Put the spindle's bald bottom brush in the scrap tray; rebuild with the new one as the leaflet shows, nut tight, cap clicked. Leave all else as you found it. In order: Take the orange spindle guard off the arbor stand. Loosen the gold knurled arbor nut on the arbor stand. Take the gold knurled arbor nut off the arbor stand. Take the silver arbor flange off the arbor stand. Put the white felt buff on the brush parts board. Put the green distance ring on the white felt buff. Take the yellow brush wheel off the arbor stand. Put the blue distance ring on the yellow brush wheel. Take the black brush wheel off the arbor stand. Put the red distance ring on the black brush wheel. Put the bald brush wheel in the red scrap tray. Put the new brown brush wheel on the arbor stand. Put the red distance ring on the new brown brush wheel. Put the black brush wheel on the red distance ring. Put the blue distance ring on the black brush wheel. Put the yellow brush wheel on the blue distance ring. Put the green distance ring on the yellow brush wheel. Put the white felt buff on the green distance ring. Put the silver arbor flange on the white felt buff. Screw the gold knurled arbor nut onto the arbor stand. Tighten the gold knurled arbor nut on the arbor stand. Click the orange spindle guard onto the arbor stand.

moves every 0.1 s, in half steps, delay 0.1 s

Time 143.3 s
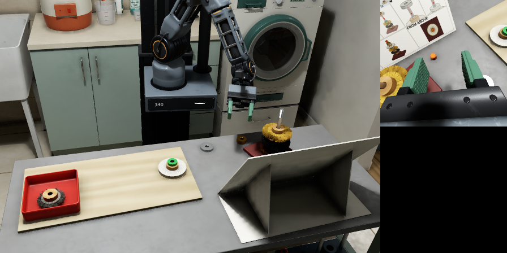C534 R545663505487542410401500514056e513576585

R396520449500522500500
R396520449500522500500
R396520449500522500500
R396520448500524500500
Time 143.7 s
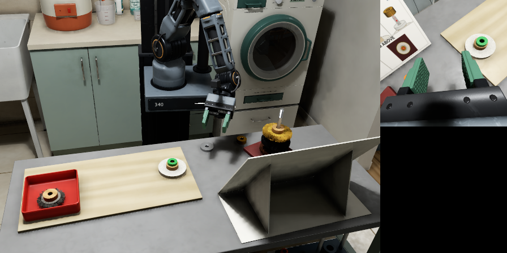C534 R524667494473543414405500530056e508577578

R396522449500524500500
R397524451498522501500
R403530455498520501500
R426546464500516500500
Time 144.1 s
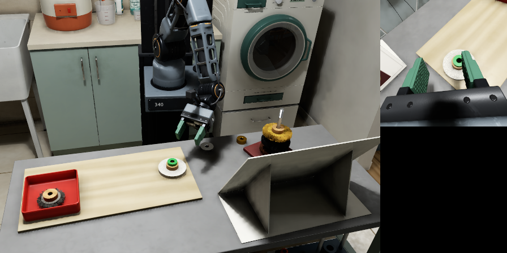C534 R502672484460542419411500545056e503581569

R455556479500510500500
R481538492
R494514496
hold
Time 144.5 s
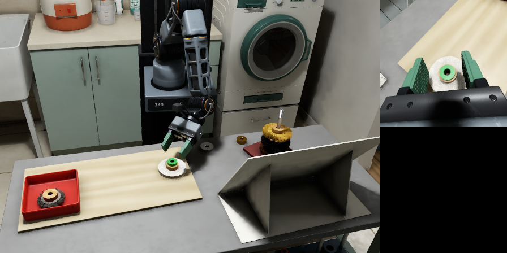C534 R494680480455542421413500550056e502587559

R500500500
R500502500
R497514493
R493528486
R492534488
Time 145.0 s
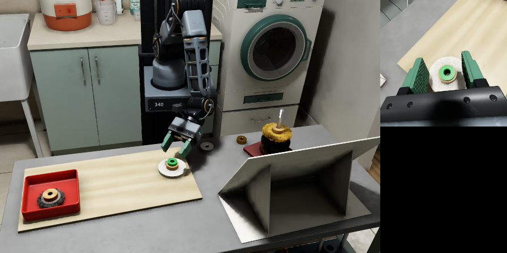C534 R494681479455542421413501550056e502588558

R495530494
R496518497
R499508498
hold
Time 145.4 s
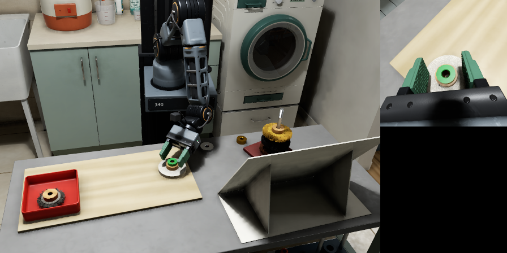C534 R493688477455542421414501550056e502592554

hold
R500500500500500500460
R500500500500500500460
R500500500500500500460
hold
R500498500500500500460
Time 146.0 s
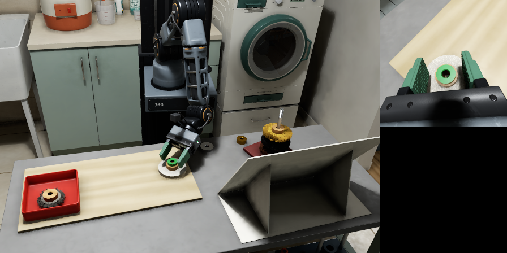C534 R493688477455542421413501550054e502593554

R500498500500500500460
R500500500500500500463
hold
R500496500
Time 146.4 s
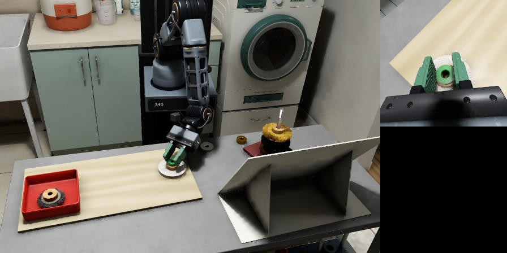C534 R493687477455542421413501550029e502592554

R503472501
R512444503500498500500
R538432511500492500500
R565434516500484500500
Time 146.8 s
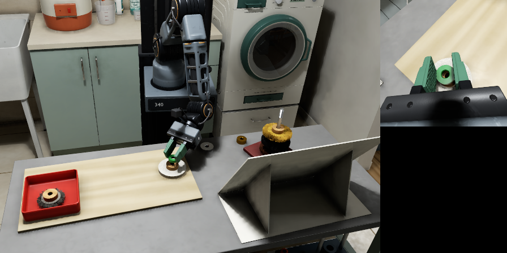C534 R494682477455542421413501550028e502589557

R585442522500480500500
R593450524500478500500
R596454525500478500500
R596454525500478500500
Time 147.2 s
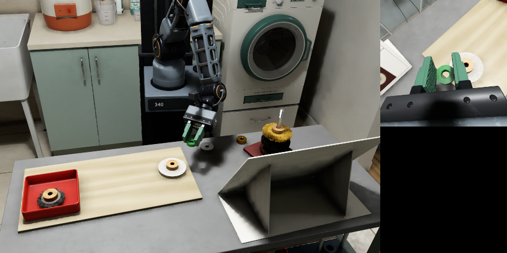C534 R510669482466542416407500538028e504581569

R596454525500478500500
R596454525500478500500
R596456525500478500500
R594454526500478500500
